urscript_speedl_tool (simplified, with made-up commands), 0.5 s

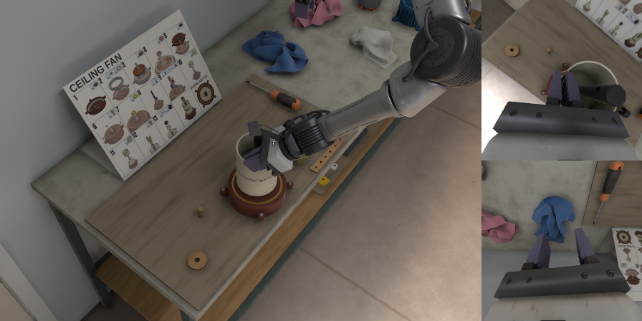R 187 858 1273, 0 100 0, -42 0 -91, 45. L 27 903 729, -73 68 11, 15 0 99, 7. Base. Camera 1105, 0 78 63, 100 0 0

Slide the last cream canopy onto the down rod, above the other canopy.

right: speedl(in_tool([0.000, 0.000, 0.000, 0.00, 0.00, 0.00]), a=5)
right: rq_move(132)
left: speedl(in_tool([-0.001, 0.000, 0.000, 0.00, 0.00, 0.00]), a=5)
left: rq_move(199)
set_base([0.000, 0.000, 0.000])
